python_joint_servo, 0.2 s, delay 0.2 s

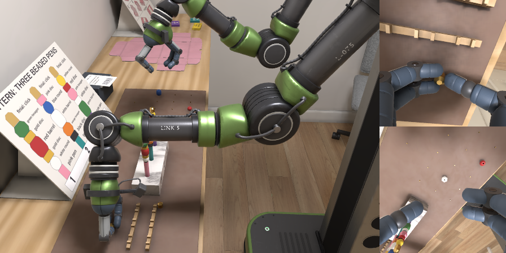R joints -9 17 111 20 -93 156, 572 -109 204, 0 0 -100, -76 -64 0, 45, tips 0 -31 129, 12 30 131, -12 30 131. L joints 6 28 63 -42 -90 -92, 630 358 30, 0 4 -100, -8 100 4, 2, tips 0 10 129, 12 -8 131, -12 -10 131. Torso joints 650. Base. Camera 423 858 666, 5 -82 -57, -100 -6 0
right.servo_j([-0.150, 0.303, 1.941, 0.345, -1.616, 2.719])
right.gripper.move(0.045)
right.move_thumb(0.000, -0.031, 0.129)
right.move_index(0.012, 0.030, 0.131)
right.move_middle(-0.012, 0.030, 0.131)
left.servo_j([0.105, 0.496, 1.104, -0.735, -1.567, -1.608])
left.gripper.move(0.002)
left.move_thumb(0.000, 0.010, 0.129)
left.move_index(0.012, -0.008, 0.131)
left.move_middle(-0.012, -0.010, 0.131)
torso.move(0.650)
base.move(0.000, 0.000, 0.000)

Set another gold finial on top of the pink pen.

right.move_thumb(0.000, -0.032, 0.129)
right.move_index(0.012, 0.030, 0.130)
left.servo_j([0.031, 0.428, 1.532, -0.686, -1.720, -1.998])
left.gripper.move(0.000)
left.move_thumb(0.000, 0.008, 0.129)
left.move_index(0.012, -0.008, 0.130)
left.move_middle(-0.012, -0.008, 0.130)
